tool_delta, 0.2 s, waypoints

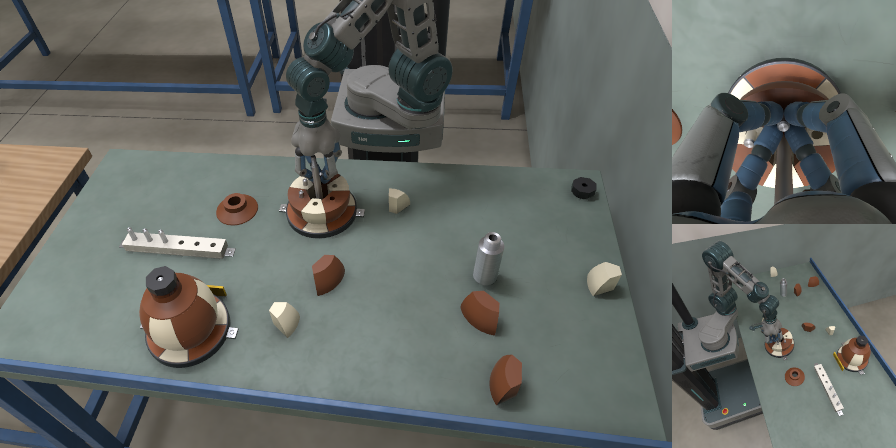R -110 846 927, 0 100 0, 59 0 -81, 10, tips 0 -14 157, 14 0 157, 0 15 157, -15 0 157. Base. Camera 1785, -6 74 67, 100 9 0

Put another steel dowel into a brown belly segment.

R500500498500500500506t500497500i503500500m500503500r497500500 B500500500
